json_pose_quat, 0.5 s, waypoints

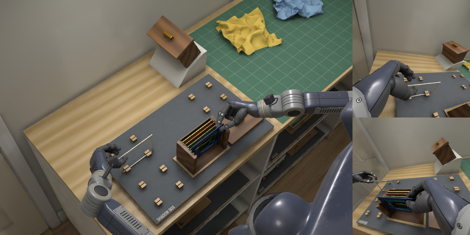R 463 -64 945, 9 81 -59, 100 -9 3, 0, tips 16 39 124, 24 51 125, 9 51 125, -10 38 58, -22 42 51. L 603 241 938, 7 -78 -62, -100 -6 -3, 20, tips 15 -30 124, 24 -64 125, 6 -64 125, -10 -40 66, -21 -39 60. Base. Camera 2 566 2047, 43 -40 -81, -68 -74 1
{"right": {"position": [0.463, -0.064, 0.945], "rotation": [0.297, -0.655, -0.603, -0.345], "gripper": 0.000, "thumb": [0.016, 0.039, 0.124], "index": [0.024, 0.051, 0.125], "middle": [0.009, 0.051, 0.125], "ring": [-0.010, 0.038, 0.058], "little": [-0.022, 0.042, 0.051]}, "left": {"position": [0.603, 0.241, 0.938], "rotation": [0.290, 0.650, -0.621, 0.328], "gripper": 0.020, "thumb": [0.015, -0.030, 0.124], "index": [0.024, -0.064, 0.125], "middle": [0.006, -0.064, 0.125], "ring": [-0.010, -0.040, 0.066], "little": [-0.021, -0.039, 0.060]}, "base": [0.000, 0.000, 0.000]}

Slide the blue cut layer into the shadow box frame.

{"right": {"position": [0.464, -0.065, 0.943], "rotation": [0.297, -0.655, -0.603, -0.344], "thumb": [0.016, 0.038, 0.124], "index": [0.024, 0.053, 0.125], "middle": [0.009, 0.053, 0.125], "little": [-0.021, 0.042, 0.051]}, "left": {"position": [0.604, 0.241, 0.914], "gripper": 0.011, "thumb": [0.015, -0.034, 0.124], "index": [0.024, -0.059, 0.125], "middle": [0.006, -0.060, 0.125]}}
